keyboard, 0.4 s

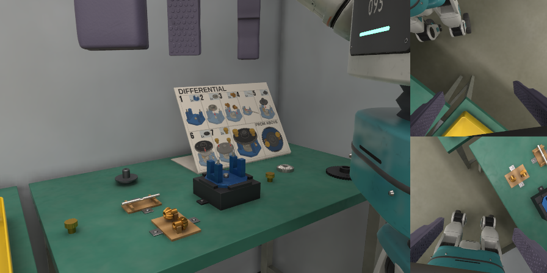R 60 -14 460, 1 100 0, 13 0 99, 128. L -25 -17 195, 1 100 0, -13 0 -99, 128. Base. Camera 351, 0 23 97, 100 1 0

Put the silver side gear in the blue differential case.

R> w1 B -3 0 -4.2
